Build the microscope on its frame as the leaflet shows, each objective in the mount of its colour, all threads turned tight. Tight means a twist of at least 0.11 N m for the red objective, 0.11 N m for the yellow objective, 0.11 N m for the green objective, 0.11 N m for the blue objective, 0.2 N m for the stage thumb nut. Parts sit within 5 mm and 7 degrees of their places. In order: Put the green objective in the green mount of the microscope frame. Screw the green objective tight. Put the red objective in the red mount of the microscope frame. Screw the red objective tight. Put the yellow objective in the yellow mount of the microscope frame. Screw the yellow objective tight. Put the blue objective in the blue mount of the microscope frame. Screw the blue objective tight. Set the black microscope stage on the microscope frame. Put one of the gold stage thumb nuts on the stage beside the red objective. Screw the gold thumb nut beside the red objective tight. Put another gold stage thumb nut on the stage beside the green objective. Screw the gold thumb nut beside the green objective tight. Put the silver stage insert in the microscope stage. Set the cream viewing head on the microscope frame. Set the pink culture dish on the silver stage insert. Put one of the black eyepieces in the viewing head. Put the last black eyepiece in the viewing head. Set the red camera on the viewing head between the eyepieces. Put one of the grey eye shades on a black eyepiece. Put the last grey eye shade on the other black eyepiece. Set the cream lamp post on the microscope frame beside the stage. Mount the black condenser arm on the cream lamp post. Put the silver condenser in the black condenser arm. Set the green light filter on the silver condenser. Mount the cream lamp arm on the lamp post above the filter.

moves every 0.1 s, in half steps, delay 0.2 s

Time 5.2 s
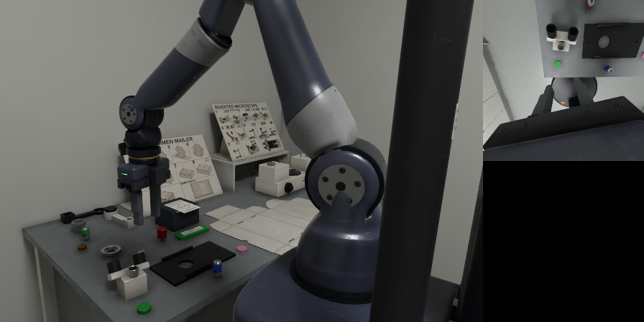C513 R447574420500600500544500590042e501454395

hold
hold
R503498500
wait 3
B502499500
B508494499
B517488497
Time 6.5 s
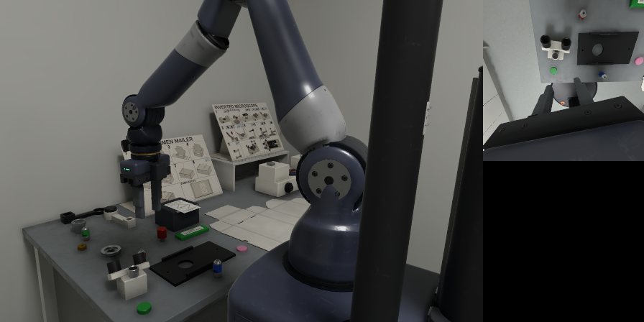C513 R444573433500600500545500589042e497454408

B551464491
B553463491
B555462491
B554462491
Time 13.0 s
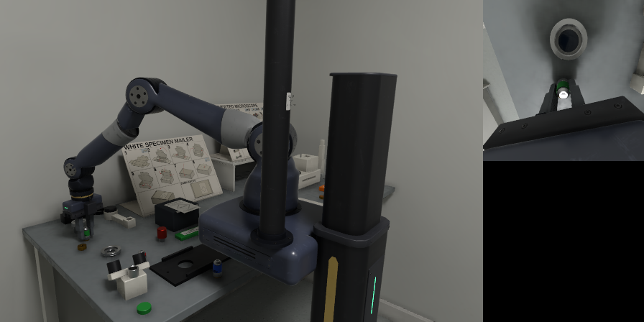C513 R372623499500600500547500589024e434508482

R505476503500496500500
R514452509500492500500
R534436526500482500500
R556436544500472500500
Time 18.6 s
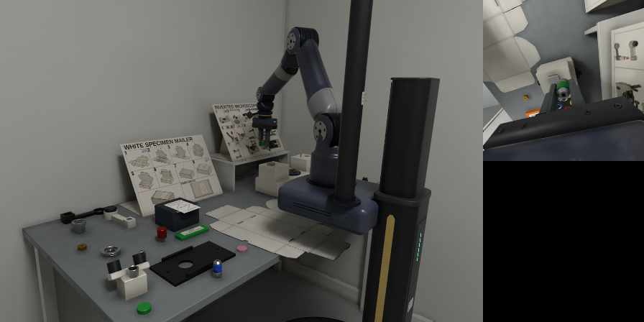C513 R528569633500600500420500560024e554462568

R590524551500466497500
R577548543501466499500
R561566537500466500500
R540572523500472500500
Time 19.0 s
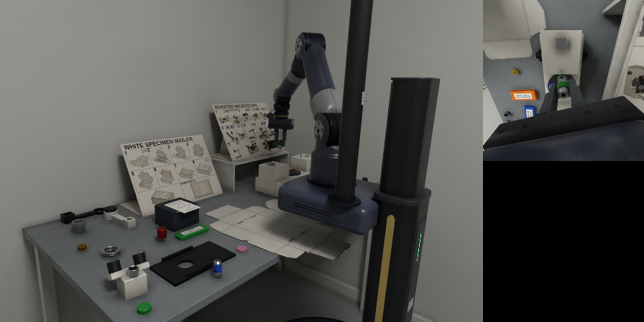C513 R546574644500600500407500537024e561467576

R519566509501480499500
R507544502
R501522499500496500500
hold
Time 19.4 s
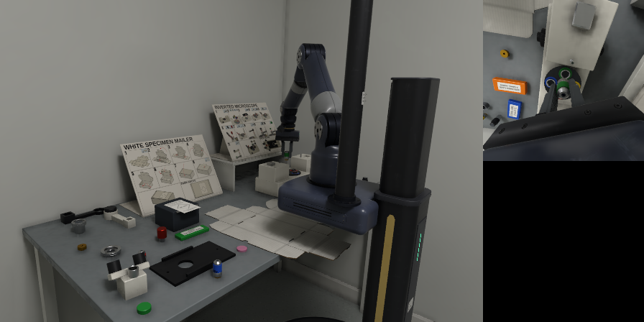C513 R552588648500600500402500522024e563474584

hold
hold
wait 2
R499498496
hold
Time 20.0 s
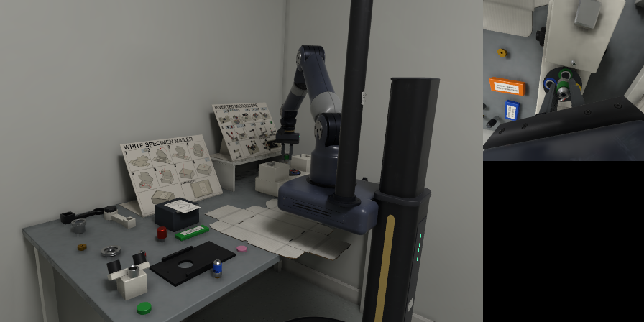C513 R552589647500600500402500521024e563474585

hold
hold
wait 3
R498522507
R498544513
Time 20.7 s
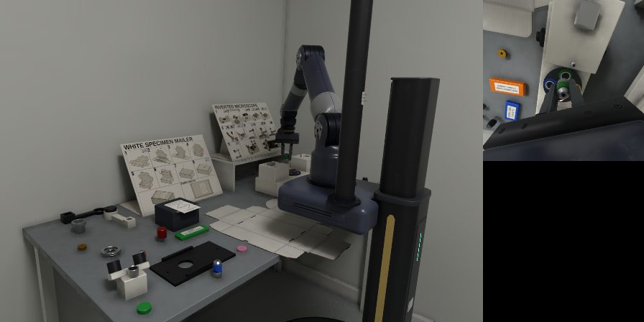C513 R552589647500600500402500521024e563474585

R498550510
R498544504
R500530500
R501518499
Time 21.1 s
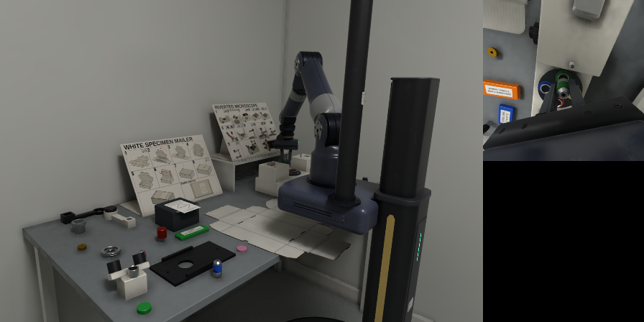C513 R551599649500600499402500521024e562481590

R501510499
R500510497
hold
R499504499
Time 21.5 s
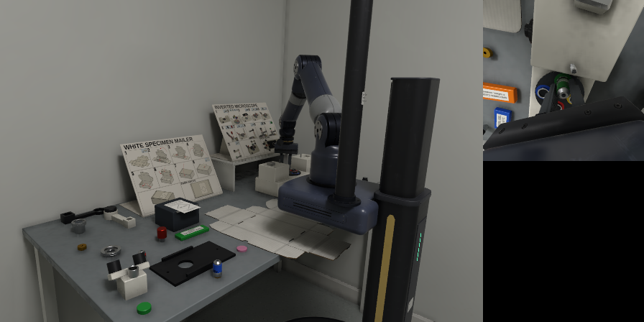C513 R551602649500600500402500521024e562483591

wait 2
R499504499501546501500
R499504499501590501500
R499504499500608500500
R499504499500608500500
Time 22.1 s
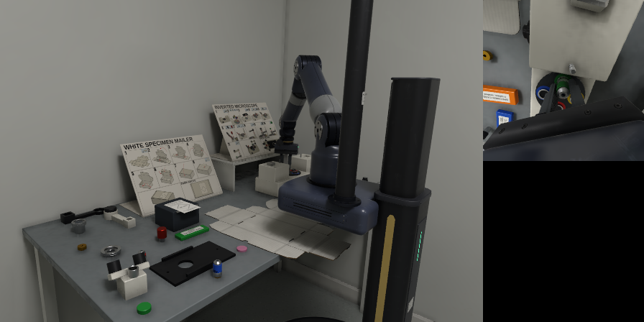C513 R551602649500600500410500543024e562483591

R499504499500612500500
R499504499500610500500
R499504499501610501500
R499504499501610501500
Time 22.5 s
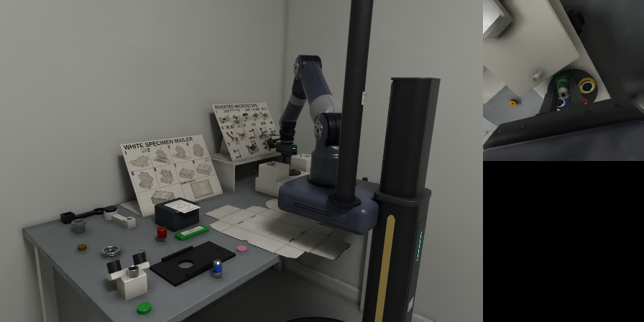C513 R551602649500600500468500595024e562483591

R500504500500610500500
R500504500500610500500
R500504500501610499500
R500504500501610499500
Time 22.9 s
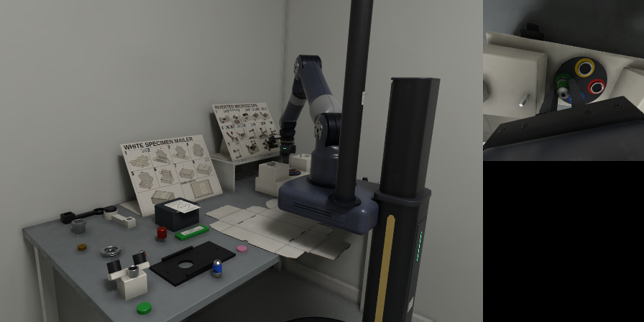C513 R551602649500600500546500589024e562483591

R500504500501608501500
R500504500501610501500
R500504500501610499500
R500504500501610499500
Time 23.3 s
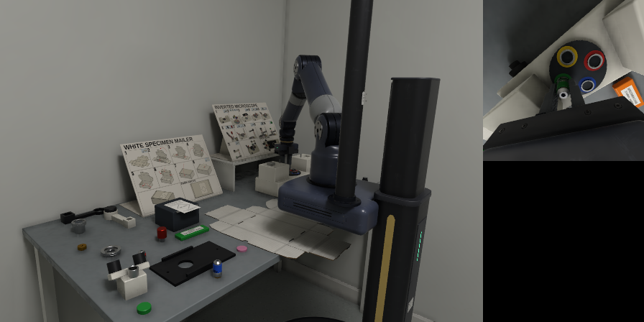C513 R551602649500600500596500527024e562483591

R500504500500610500500
R500504500500610500500
R500504500501610499500
R500504500501610499500
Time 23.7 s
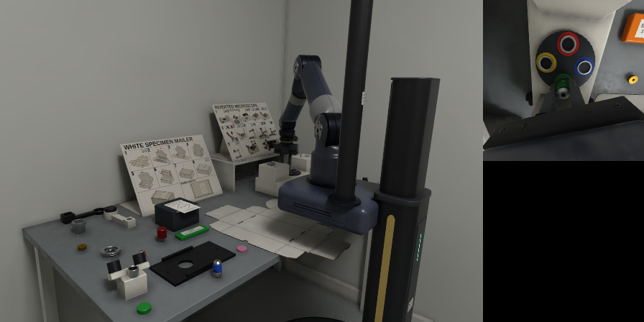C513 R551602649500600499586500449024e561483591

R500504500501608501500
R500504500501610501500
R500504500500610500500
R500504500501610499500
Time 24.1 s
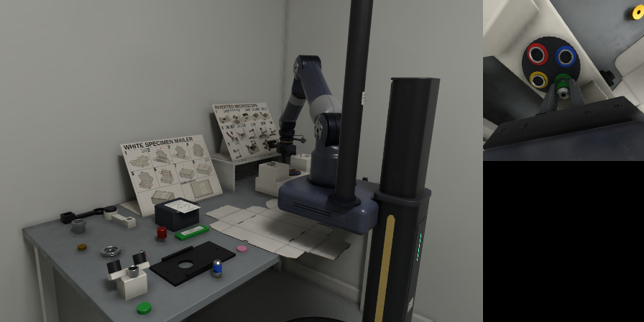C513 R551603649500600500523500403024e561483591

R500504500501610499500
R500504500500610500500
R500504500501610501500
R501504499501604499500
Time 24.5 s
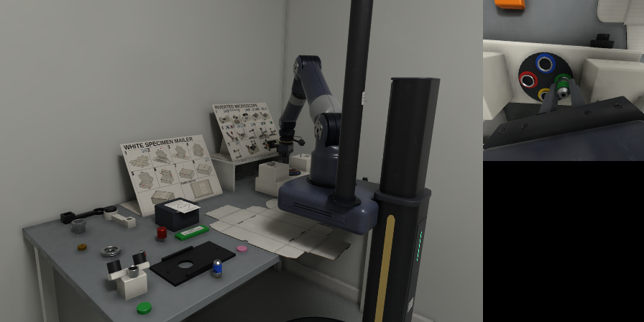C513 R551603649500600499445500417024e561483591

R500504500500564500500
R500504500500526500500
hold
hold
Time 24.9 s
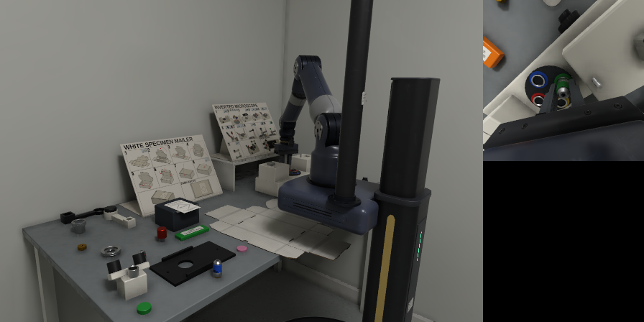C513 R551603649500600500408500461024e561483591

R499504499500500500510
R499504499500500500508
hold
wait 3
R501498499500492500500
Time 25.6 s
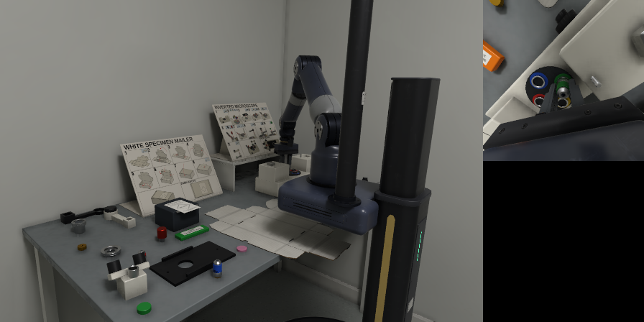C513 R551603649500600499407500462031e561483592

R501498499500454500500
R501498499500412500500
R500498497501392501500
R500498497501390501500
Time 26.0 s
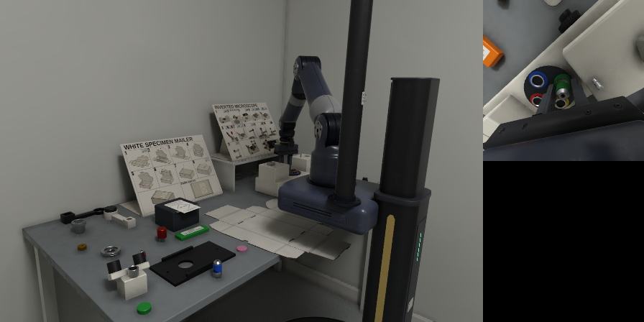C513 R551603649500600499419500441032e561484592

R501498499500390500500
R501498499500390500500
R501498499500390500500
R501498499500388500500
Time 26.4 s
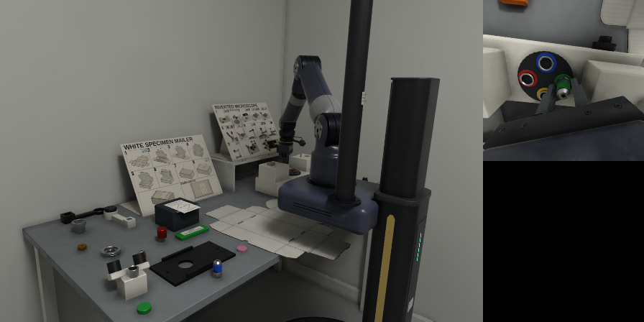C513 R551603649500600500487500401032e561483591

R500498497500390500500
R500498497500390500500
R501498499500388500500
R501500499500386500500
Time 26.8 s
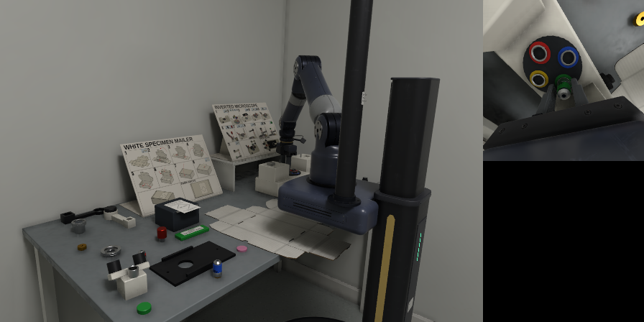C513 R551603649500600500564500424032e561483591

R501500499500390500500
R500498500500390500500
R500498500500388500500
R500498497499390499500
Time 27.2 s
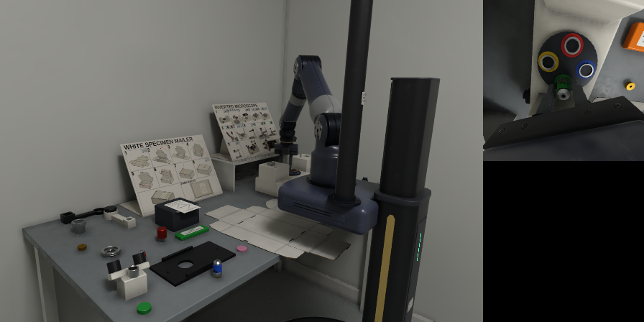C513 R551603649500600500600500497032e562483591

R500498497500388500500
R500498500500388500500
R501498499500390500500
R500498497500390500500
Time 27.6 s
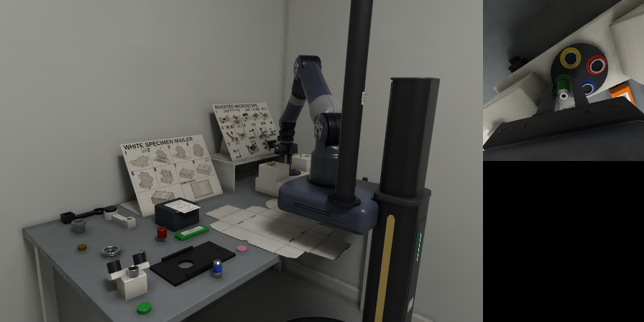C513 R551603649500600500569500572032e562483591

R500498497500388500500
R500498500500398500500
R500500500500434500500
R501500499500476500500
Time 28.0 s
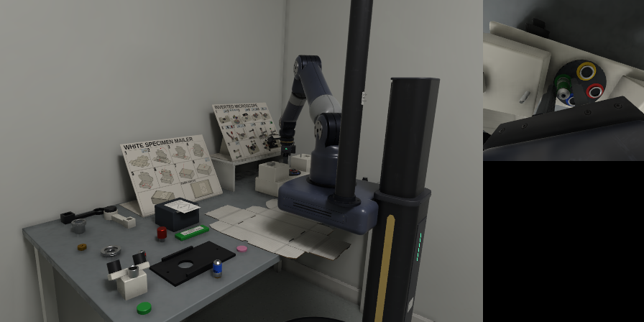C513 R551603649500600500495500600032e561483591

hold
R500498497500500500495
hold
R501498499500500500495
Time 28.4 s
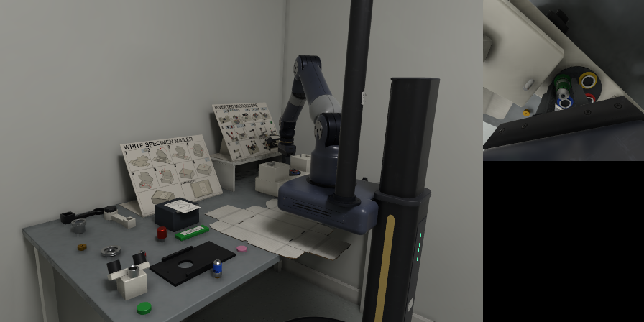C513 R551603649500600500476500597032e561483591

R501498499500500500495
hold
R500498500503500500495
hold
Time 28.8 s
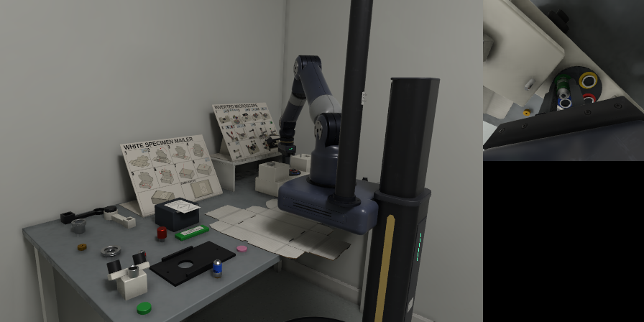C513 R551603649500600499475500597024e561483591

R500498500500500500495
R500498500500508500500
R500498500500546500504
R500500500500588500500
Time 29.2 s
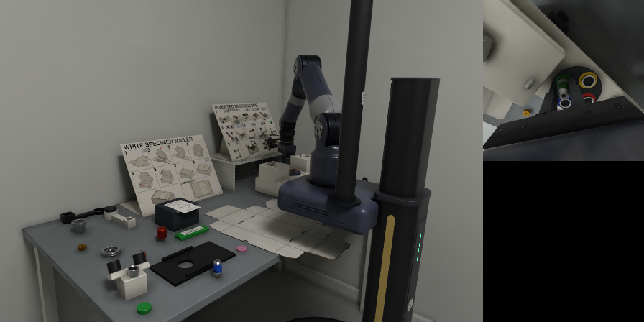C513 R551603649500600500476500597024e561483591

R500500500500608500500
R500500500500612500500
R500500500501612499500
R500500500501612499500
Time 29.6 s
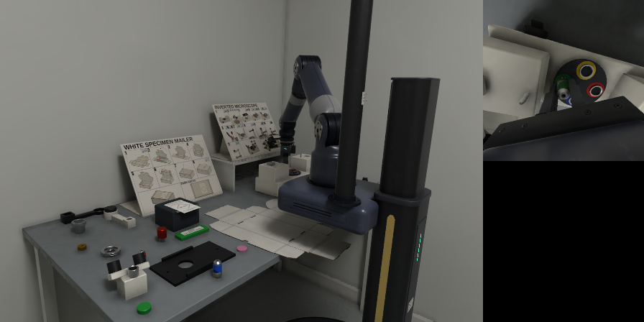C513 R551603649500600500538500592024e561483591

R500500500501612501500
R500498500503612500500
R500500500501614499500
R500500500500610500500
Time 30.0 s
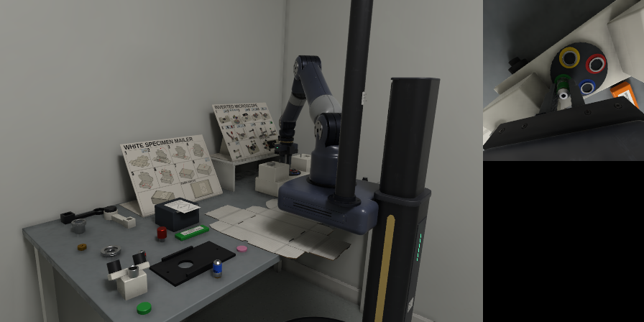C513 R551603649500600500594500533024e561483591

R500500500500610500500
R500500500501610499500
R500500500501612499500
R500500500501612499500
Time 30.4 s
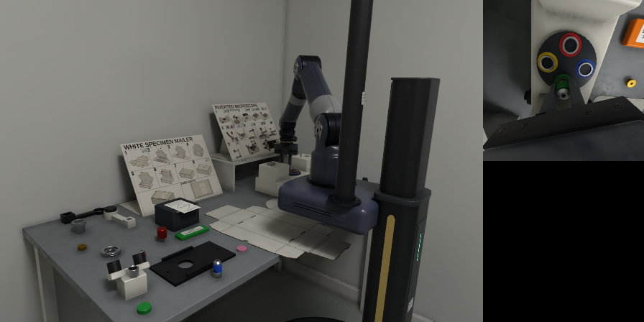C513 R551603649500600499589500454024e561483591

R500500500500610500500
R500500500501612501500
R500500500501612501500
R500500500500612500500
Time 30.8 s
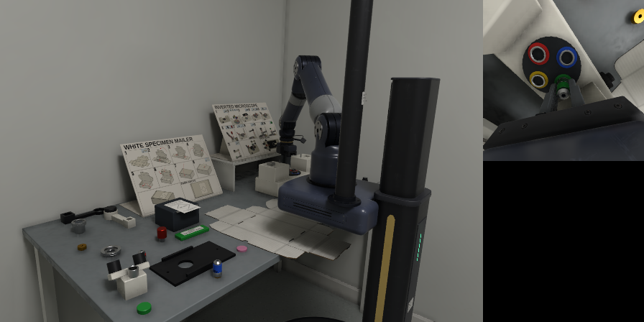C513 R551603649500600499525499403024e562483591

R500500500501612499500
R500500500501612499500
R500498500503612500500
R500498500503604500500
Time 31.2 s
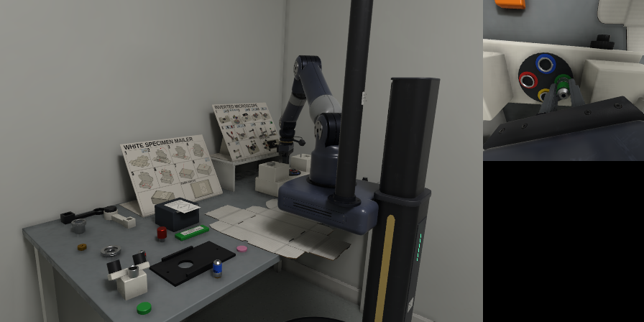C513 R551603649500600499445500416024e561483591

R500498500500566500500
hold
hold
hold
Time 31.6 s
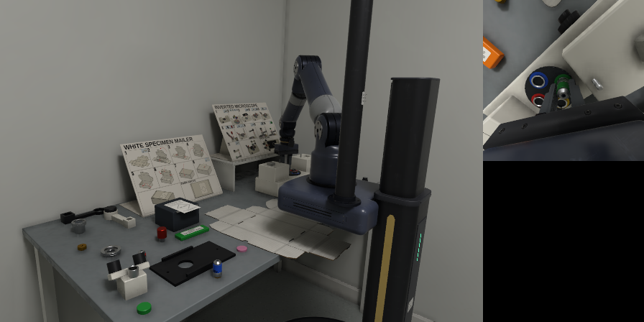C513 R551603649500600499407500462024e562483591

R500498500501500499510
R500498500501500499508
hold
hold
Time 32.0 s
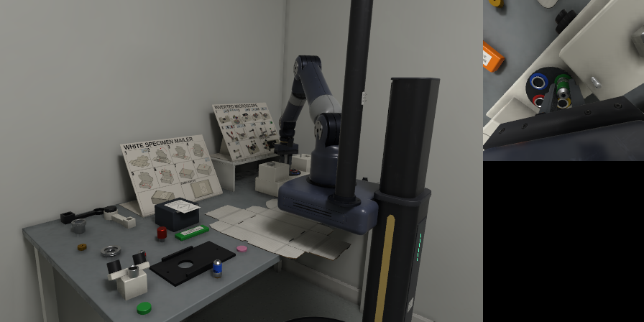C513 R551603649500600500407500463032e561483591

R500500497500474500500
R500500497499430501500
R501500499499400501500
R501498499500390500500
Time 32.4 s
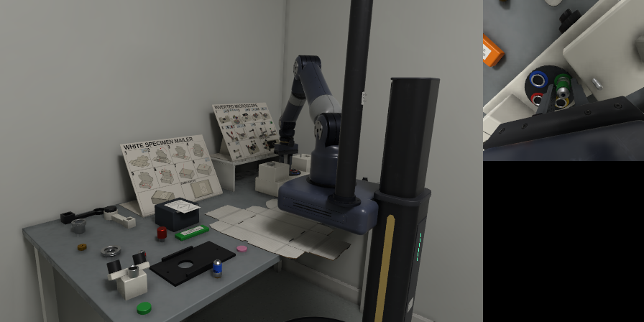C513 R551603649500600500419500441032e561483591

R500498497500388500500
R500498497500388500500
R501500499500390500500
R500498500500390500500
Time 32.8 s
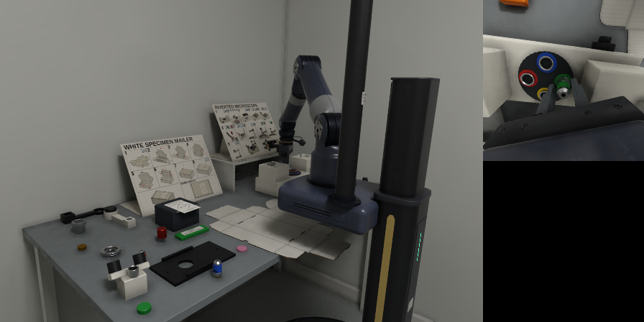C513 R551603649500600500488500401032e561483591

R500498500500388500500
R501498499500388500500
R500500497499388501500
R500500497499388501500
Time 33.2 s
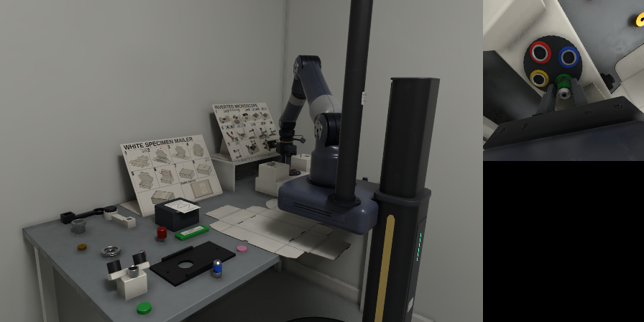C513 R551603649500600500565500424032e561483591

R501498499500390500500
R501498499500390500500
R501498499500390500500
R501500499500390500500
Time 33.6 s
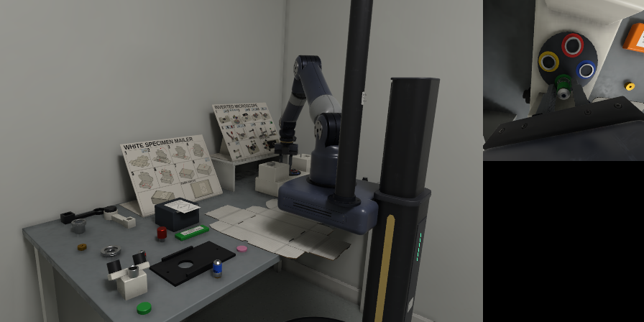C513 R551603649500600500600500497032e562483591

R499498499500390500500
R499498499500388500500
R501498499500388500500
R501500499500390500500
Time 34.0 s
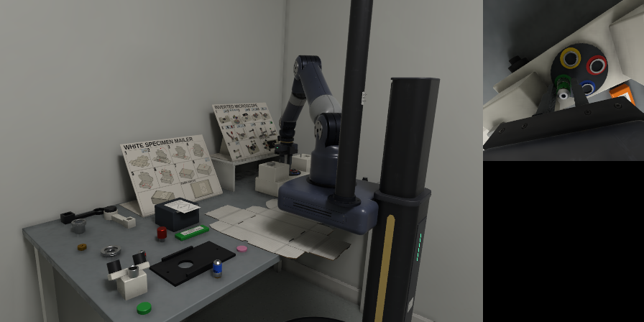C513 R551603649500600500569500572032e561483591

R501500499500390500500
R499498499500388500500
R500498497500412500500
R501498499500458500500
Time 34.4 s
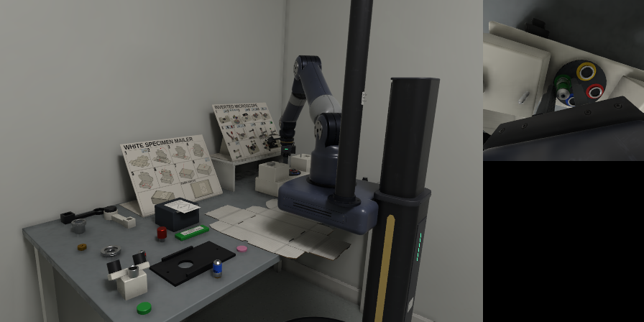C513 R551603649500600500493500600032e562483591

hold
hold
R500500497501502499495
hold
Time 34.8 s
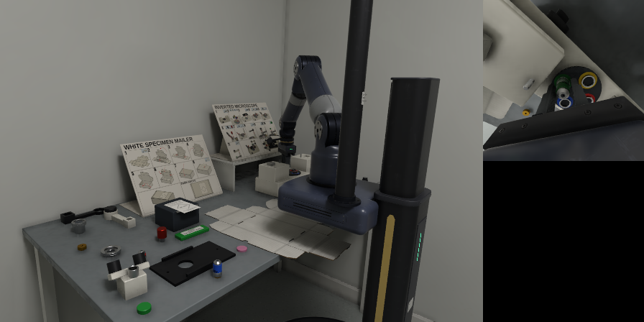C513 R551603649500600500475500597032e562483591

R499498499500500500495
R500498500500500500495
R500498500501500501495
hold
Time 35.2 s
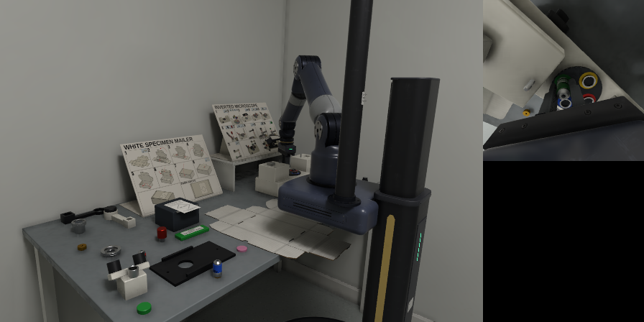C513 R551603649500600500475500597024e561483591

R500498500500524500495
R500498500500568500504
R500498500500600500500
R500498500500612500500
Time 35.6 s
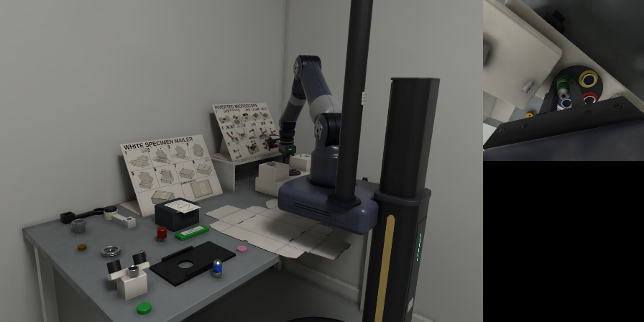C513 R551603649500600500498500600024e561483591

R500498500500614500500
R500498500503610500500
R500498500503610500500
R500498500500610500500
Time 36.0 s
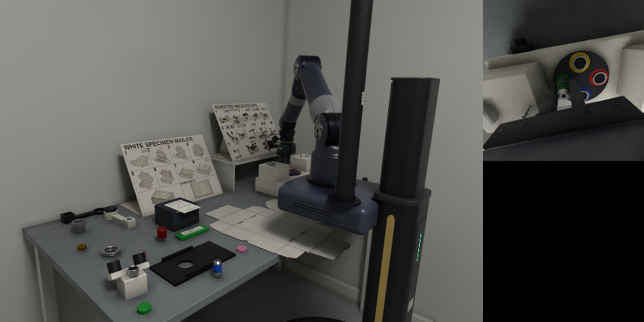C513 R551603649500600500573500569024e561483591

R500498500500610500500
R500498500501612499500
R500498500503612500500
R500498500503610500500
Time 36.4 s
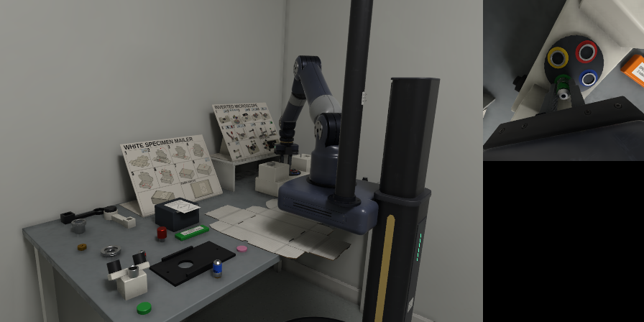C513 R551603649500600499600500493024e561483591

R500498500500612500500
R500498500500612500500
R499498499501610499500
R500498500501610499500
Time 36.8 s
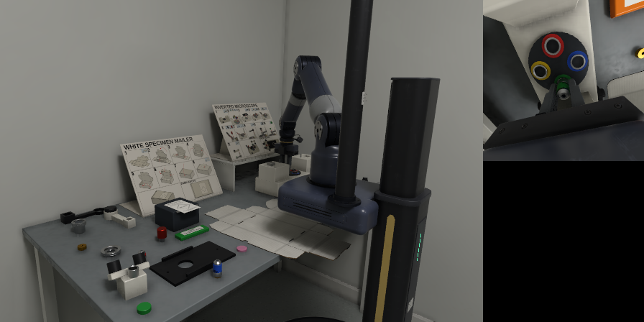C513 R551603649500600499562500421024e561483591

R500498500501610501500
R500498500501612501500
R500498500500612500500
R500498500501612499500
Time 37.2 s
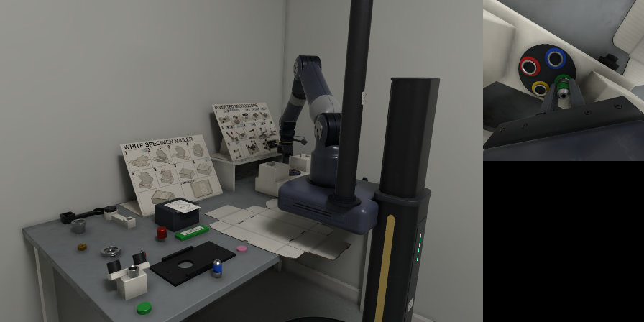C513 R551603649500600499484499401024e562483591

R500498500501610499500
R500498500501612501500
R500498500501588501500
R500498500501542499500
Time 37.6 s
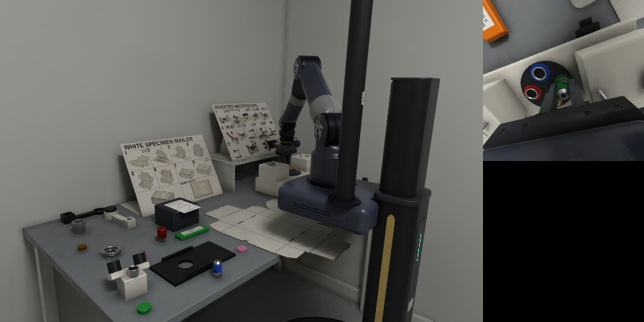C513 R551603649500600499416499445024e562483591

R500498500501510499500
hold
hold
R500498500501500501510
